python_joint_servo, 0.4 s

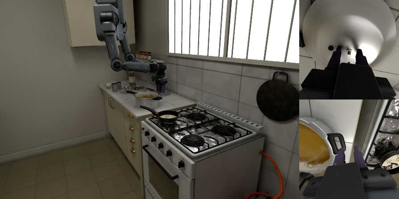R joints 1 1 -10 88 -17 -88 -21, 425 -164 170, 0 0 -100, 74 -67 0, 26. L joints 7 0 18 60 5 -66 10, 411 354 42, 0 0 -100, 54 -84 0, 41. Torso joints 786. Base. Camera 381 -1776 607, -4 95 -30, 100 3 -4
right.servo_j([0.018, 0.011, -0.167, 1.527, -0.298, -1.539, -0.373])
right.gripper.move(0.026)
left.servo_j([0.120, 0.000, 0.316, 1.041, 0.089, -1.157, 0.171])
left.gripper.move(0.041)
torso.move(0.786)
base.move(0.000, 0.000, 0.000)

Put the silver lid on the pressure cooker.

left.gripper.move(0.001)
